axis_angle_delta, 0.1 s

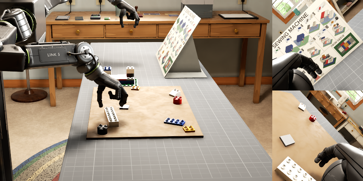R 393 -338 65, 0 1 -100, 99 14 0, 54, tips 13 6 104, 20 72 105, 5 73 105, -8 34 55, -18 33 50. L 483 339 203, 0 0 -100, -100 1 0, 44, tips 13 -11 104, 20 -67 105, 5 -67 105, -9 -34 55, -18 -32 50. Base. Camera 392 -1668 565, 6 94 -32, 100 -6 0

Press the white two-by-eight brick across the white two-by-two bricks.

right position: -0.1 -0.3 -0.2; rotation: -0.79 0.40 -0.46 0.5; gripper: 5.4; thumb: 0.0 0.0 0.0; index: 0.0 0.0 0.0; middle: 0.0 0.0 0.0; ring: 0.0 0.0 0.0; little: 0.0 0.0 0.0
left position: 0.0 0.0 0.0; rotation: -0.89 0.40 0.23 0.1; gripper: 4.4; thumb: 0.0 0.0 0.0; index: 0.0 0.0 0.0; middle: 0.0 0.0 0.0; ring: 0.0 0.0 0.0; little: 0.0 0.0 -0.1
base: 0.0 0.0 0.0
